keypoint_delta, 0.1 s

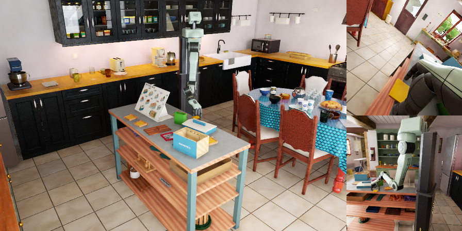R 220 986 2344, 0 100 0, 60 0 -80, 53, tips 20 7 149, 19 106 150, 8 52 89, -13 48 79. Base. Camera 1007, 0 39 92, 100 1 0

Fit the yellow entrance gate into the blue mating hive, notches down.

R500490501503500496497500504t500500500i500500500m500500500r500500501 B500500500
